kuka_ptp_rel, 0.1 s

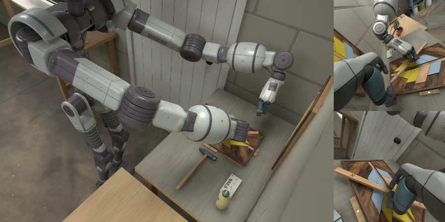R joints 92 9 -121 54 -21 53 83, 722 123 914, -3 14 -99, -33 93 14, 1, tips 24 43 133, 27 72 136, 9 56 79. L joints 68 19 -21 44 65 -98 -79, 845 245 1035, 0 0 -100, -5 100 0, 28, tips 24 -25 133, 25 -92 135, 9 -54 93. Torso joints 569. Base. Camera 804 -719 1897, -30 62 -73, 89 46 3

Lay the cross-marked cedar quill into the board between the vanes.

R: PTP_REL {A1 0.03, A2 1.24, A3 0.30, A4 2.42, A5 0.71, A6 -4.00, A7 1.98}
R: GRIP(0.0)
L: GRIP(28.1)
